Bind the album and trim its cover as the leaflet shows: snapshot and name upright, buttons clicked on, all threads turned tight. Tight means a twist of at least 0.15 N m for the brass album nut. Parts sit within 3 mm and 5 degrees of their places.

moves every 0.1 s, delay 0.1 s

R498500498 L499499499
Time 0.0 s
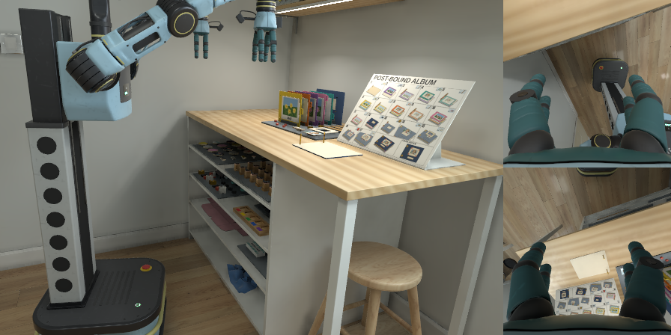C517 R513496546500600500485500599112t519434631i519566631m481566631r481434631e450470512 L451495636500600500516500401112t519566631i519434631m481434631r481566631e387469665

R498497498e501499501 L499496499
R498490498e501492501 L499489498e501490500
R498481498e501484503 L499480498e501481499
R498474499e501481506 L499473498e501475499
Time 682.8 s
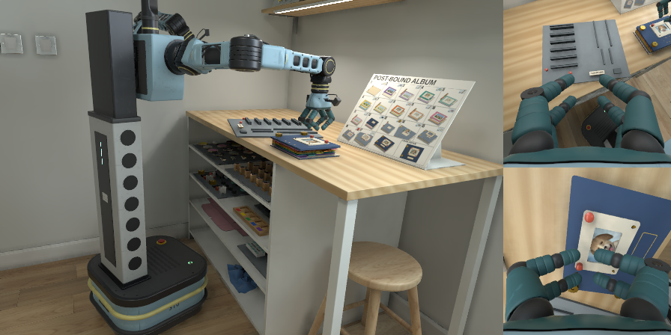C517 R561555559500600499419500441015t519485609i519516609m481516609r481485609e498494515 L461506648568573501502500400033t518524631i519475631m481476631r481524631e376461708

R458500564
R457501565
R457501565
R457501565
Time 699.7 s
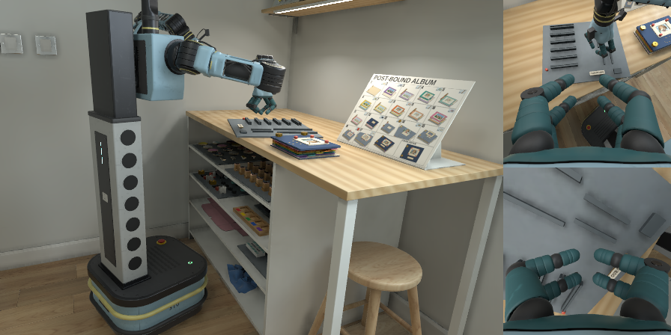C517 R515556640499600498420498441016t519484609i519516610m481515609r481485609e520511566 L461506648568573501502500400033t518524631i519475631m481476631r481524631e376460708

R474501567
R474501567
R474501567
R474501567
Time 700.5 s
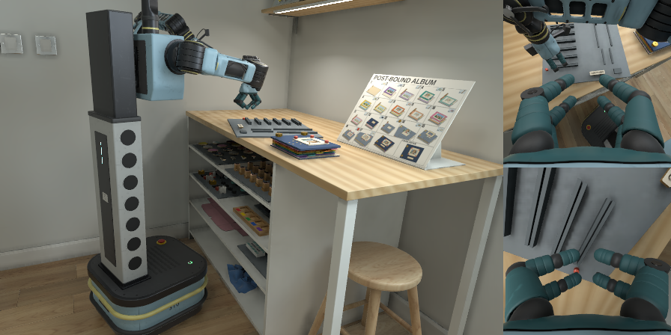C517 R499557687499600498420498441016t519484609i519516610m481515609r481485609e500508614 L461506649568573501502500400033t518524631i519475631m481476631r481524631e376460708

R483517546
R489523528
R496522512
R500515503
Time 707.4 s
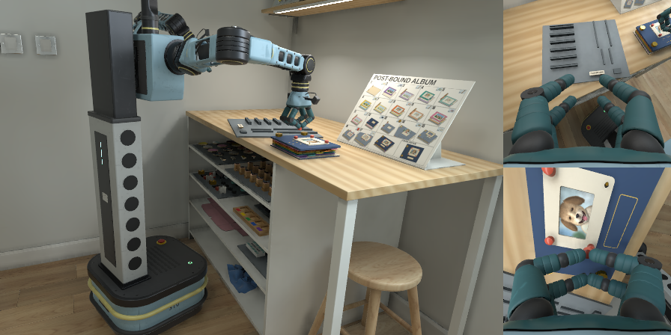C517 R547555555500600502420501441003t519491609i519510609m481506607r481494607e488488507 L461506648568573501502500400033t518524631i519475631m481476631r481524631e376461708

R518506446
R511515464
R505517481
R502513493
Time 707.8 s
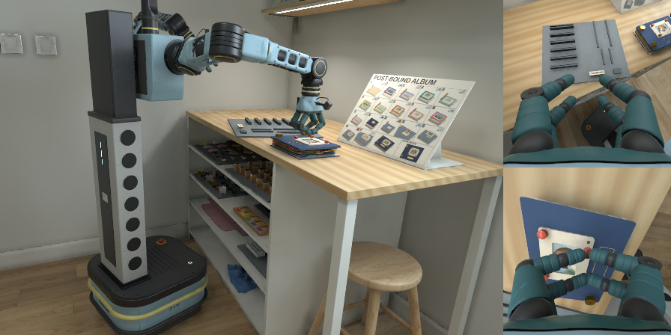C517 R552558542500600501420501441003t519491609i519510609m481506607r481494607e485487506 L461506648568573501502500400033t518524631i519475631m481476631r481524631e376461708

hold
hold
hold
hold
hold
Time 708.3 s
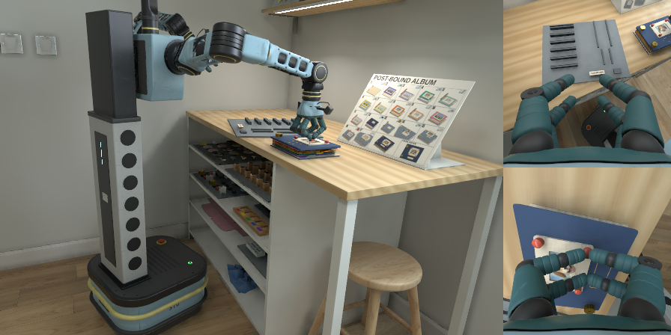C517 R553560541500600501420501441003t519491609i519510609m481506607r481494607e486487506 L461506648568573501502500400033t518524631i519475631m481476631r481524631e376461708

hold
R498499501
R498499502
hold
R498499501
hold
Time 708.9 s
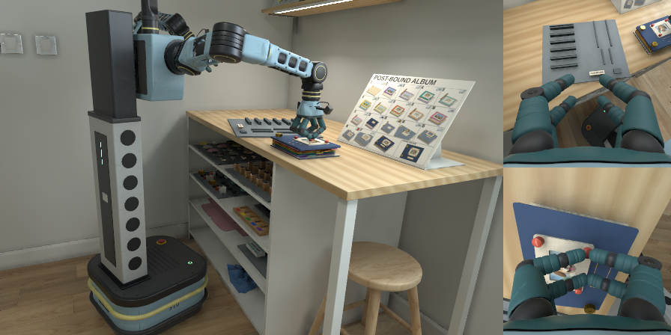C517 R552560541500600501420501441003t519491609i519510609m481506607r481494607e486487506 L461506648568573501502500400033t518524631i519475631m481476631r481524631e376461708

hold
R498502501499500499500
R497505501498500499500
R497507501498500499500
R498508500
R499508500
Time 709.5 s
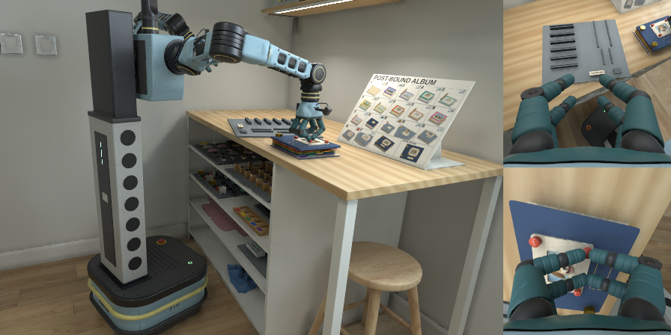C517 R552562541501600499420500441003t519491609i519510609m481506607r481494607e486487507 L461506648568573501502500400033t518524631i519475631m481476631r481524631e376461708

R499508500
hold
Rt500504498i500492495
R499502499
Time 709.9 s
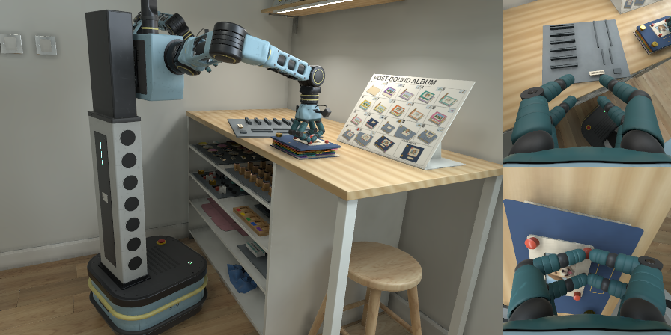C517 R552563541501600499419500441003t519491609i519510608m481506607r481494607e487487507 L461506649568573501502500400033t518524631i519475631m481476631r481524631e376461708

R499499499500500500500
R499497499e499503499
R499496499
hold
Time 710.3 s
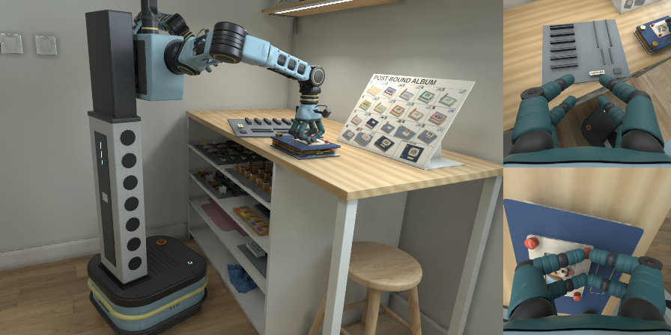C517 R552563541501600498419500441003t519491609i519510609m481506607r481494607e486488507 L461506648568573501502500400033t518524631i519475631m481476631r481524631e376461708

hold
hold
hold
Rt500504498i500494496m500497498r500503498
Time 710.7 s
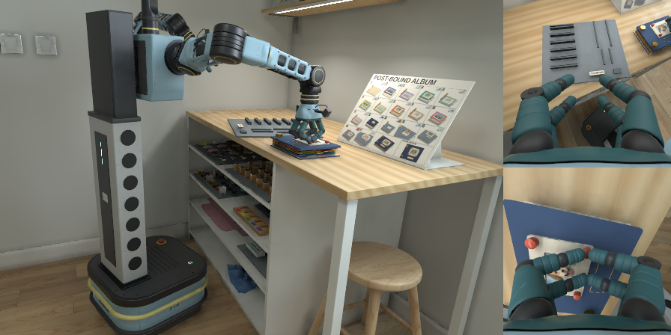C517 R552563541501600499419500441003t519491610i519509610m481506607r481494607e486488506 L461506648568573501502500400033t518524631i519475631m481476631r481524631e376461708

Rt500501499i500498498m500499499r500501499
Rt500499500i500501500m500501500r500499500
Rt500496500i500504500m500503500r500497500
Rt500494500i500506500m500505500r500495500
Rt500493500i500507500m500508501r500491501
Rt500496499m500507501r500492501
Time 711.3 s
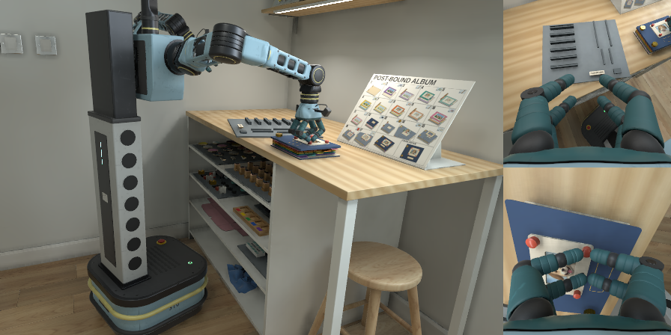C517 R552562541501600499419500441011t519486610i519513609m481510608r481491608e486488506 L461506648568573501502500400033t518524631i519475631m481476631r481524631e376461708

Rm500505501r500494501
hold
hold
R499497501m500501500
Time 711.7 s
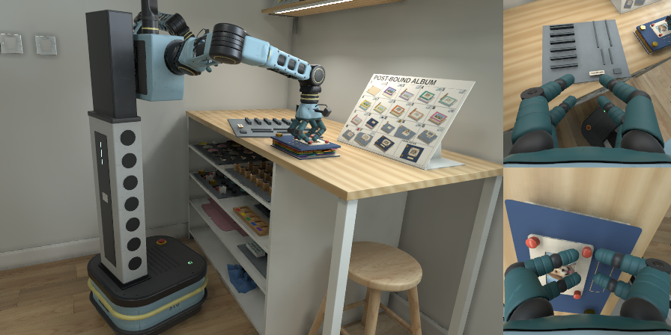C517 R552563541501600499419500441018t519483609i519517609m481516609r481483609e486488506 L461506648568573501502500400033t518524631i519475631m481476631r481524631e376461708

R498487501
R496476505
R486474520500503500500
R476479537500505500500
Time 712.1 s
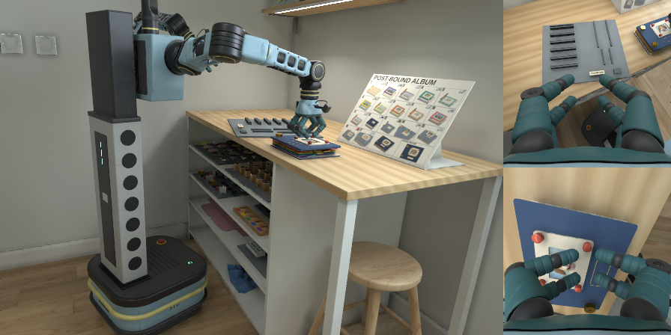C517 R552558542502600499419500441018t519483609i519517609m481517609r481483609e485487506 L461506648568573501502500400033t518524631i519475631m481476631r481524631e376461708

R468488550500507500500
R464495557500508501500e509505504
R462499560501509501500e514508507
R461500561501509501500e519511510
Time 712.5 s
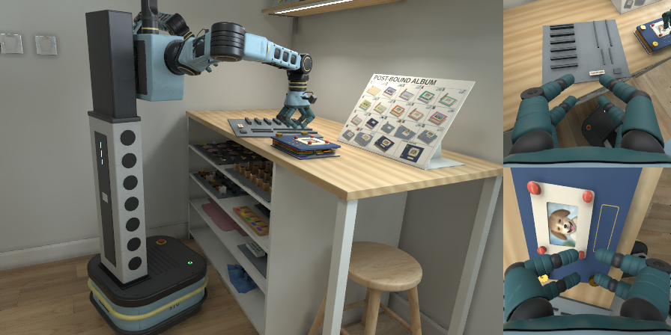C517 R541555560501600498414500448018t519483609i519517609m481517609r481483609e487488507 L461506648568573501502500400033t518524631i519475631m481476631r481524631e376461708

R461501561501509501500e523513513
R460501562501509501500
R460501562501509500500
R460501562501509500500
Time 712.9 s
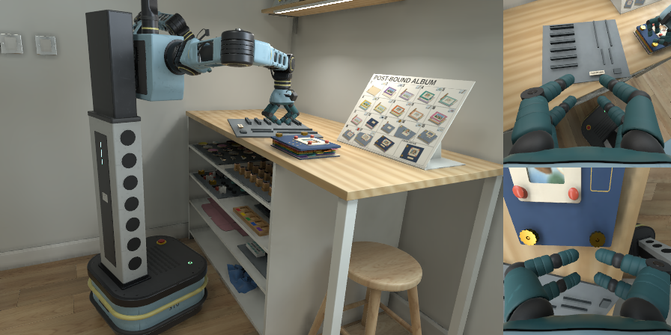C517 R531555577501600498410500456018t519483609i519517609m481517609r481483609e493491510 L461506648568573501502500400033t518524631i519475631m481476631r481524631e376461708

R461501561501509500500
R461501561501509501500
R461501561501509501500
R461500561502509501500
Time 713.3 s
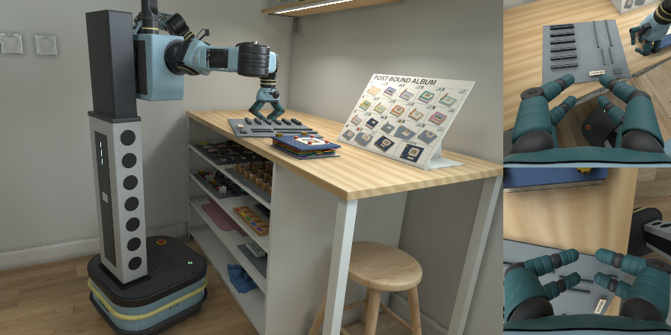C517 R517556599501600498406500466018t519483609i519517609m481517609r481483609e508500525 L461506648568573501502500400033t518524631i519475631m481476631r481524631e376461708

R461500561502509500500
R460500561501509500500e526526566
R460501561501509500500e521522570
R461501560501509500500
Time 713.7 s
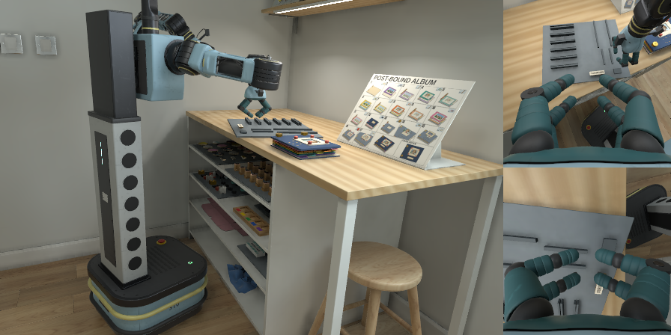C517 R505556619500600499403500476018t519483609i519517609m481517609r481483609e517509545 L461506648568573501502500400033t518524631i519475631m481476631r481524631e376460708

R463507556501508500500
R468513549501507500500
R477521533
R487524518
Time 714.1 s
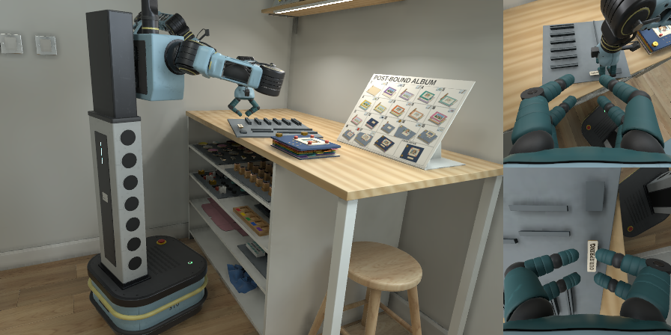C517 R496559635500600499401500484018t519483609i519517609m481517609r481483609e519514561 L461506649568573501502500400033t518524631i519475631m481476631r481524631e376460708

R495519506
R498511501
hold
hold
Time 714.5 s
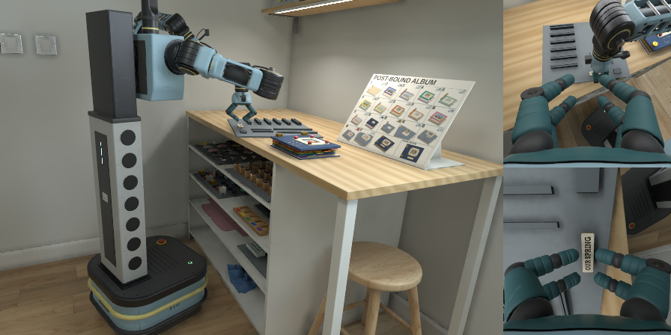C517 R494564637500600500401500485018t519483609i519517609m481517609r481483609e518517566 L461506648568573501502500400033t518524631i519475631m481476631r481524631e376460708

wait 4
R500500499
hold
hold
R500506499
R499511498
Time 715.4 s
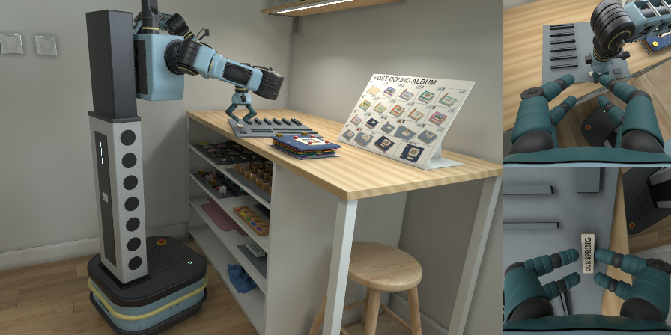C517 R494565637500600500401500485018t519483609i519517609m481517609r481483609e518517565 L461506649568573501502500400033t518524631i519475631m481476631r481524631e376461708

R499515498
R499514498
R500510499
hold
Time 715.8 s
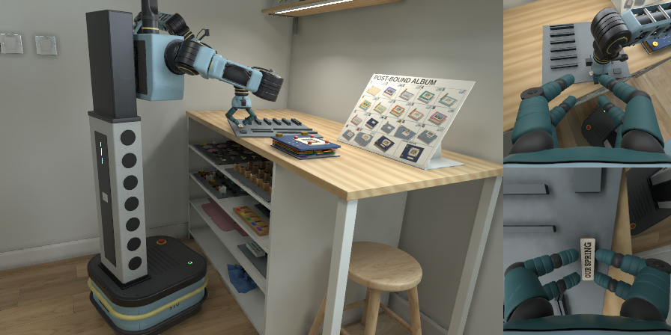C517 R494569637500600500401500485018t519483609i519517609m481517609r481483609e518519565 L461506649568573501502500400033t518524631i519475631m481476631r481524631e376461708

hold
hold
hold
Rt500505500i500495500m500495500r500505500
hold
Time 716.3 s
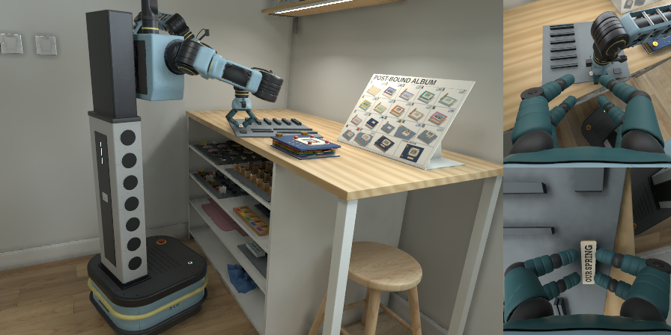C517 R494570637500600500401500485018t519483609i519517609m481517609r481483609e518519564 L461506649568573501502500400033t518524631i519475631m481476631r481524631e376461708

Rt500505500i500495500m500495500r500505500
Rt500505500i500501499m500501500r500505500
Rt500500499r500505500
Rr500505500
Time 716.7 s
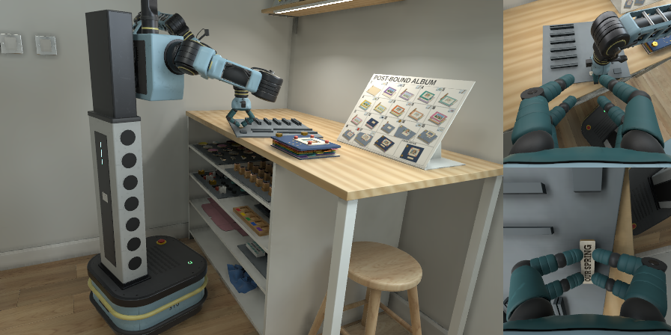C517 R494570637500600500401500485009t519489609i519514609m481514609r481489609e518519565 L461506648568573501502500400033t518524631i519475631m481476631r481524631e376461708

Rt500501499i500498499m500498499r500501499
Rt500504499i500494498m500495498r500502498
Rt500505498i500492496m500492496r500505496
Rt500504498
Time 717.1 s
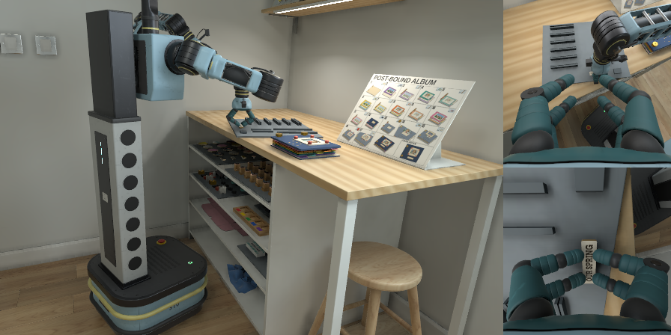C517 R495570637500600500401500485008t519490608i519514609m481514609r481490609e518519564 L461506648568573501502500400033t518524631i519475631m481476631r481524631e376461708

R499499499
R499488499
R500475497
R507465485500499500500
R515464469500498500500
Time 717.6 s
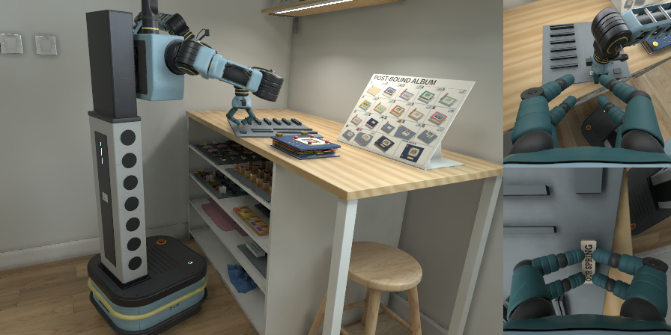C517 R495567637500600500401500485008t519490609i519514609m481514609r481490609e518518564 L461506649568573501502500400033t518524631i519475631m481476631r481524631e376461708

R524474453500496500500
R529485442500495500500
R532493436499495500500
R533497434499495500500
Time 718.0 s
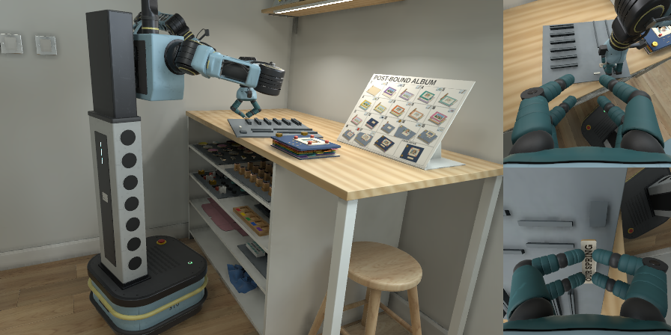C517 R502558622500600501402501481008t519490609i519514609m481514609r481490609e517510544 L461506648568573501502500400033t518524631i519475631m481476631r481524631e376461708

R534498433499494500500
R534498432499494500500
R534498433499494500500
R533498433499494500500
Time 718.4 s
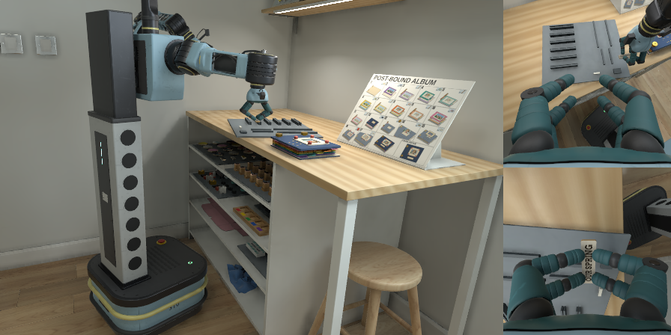C517 R513557601500600501403500475008t519490609i519514609m481514609r481490609e506499522 L461506648568573501502500400033t518524631i519475631m481476631r481524631e376461708

R533498433499495499500e455469457
R533497433499495499500
R533497433500495499500
R534497433499494500500
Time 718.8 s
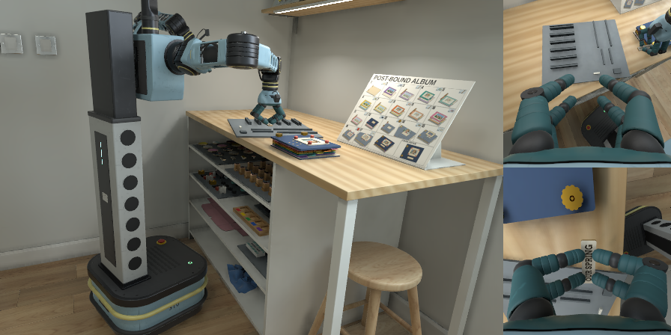C517 R523557582500600500405500469007t519490609i519514609m481514609r481490609e494491512 L461506648568573501502500400033t518524631i519475631m481476631r481524631e376461708

R534498433499494499500
R533498434499494499500
R532500435499494499500e478492490
R530503439499495499500e485497493
